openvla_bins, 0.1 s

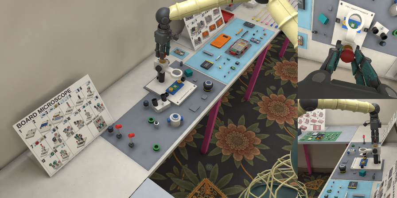R 76 -254 1582, 0 68 73, -63 56 -53, 37. Camera 1204, 0 -68 -73

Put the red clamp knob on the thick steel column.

128 129 130 128 128 128 71
